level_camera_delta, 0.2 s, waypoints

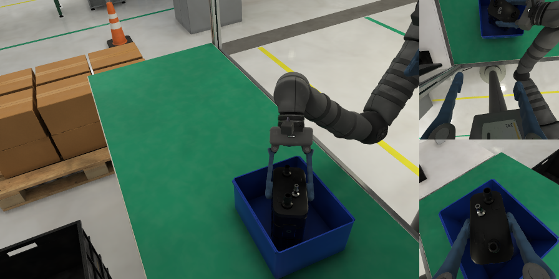R 139 658 530, -9 74 -67, -99 0 13, 81. L 393 380 536, 0 100 0, -15 0 99, 124. Camera 1612, -6 66 75, 100 9 0

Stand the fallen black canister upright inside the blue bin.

R500504500500500500519 L500500500
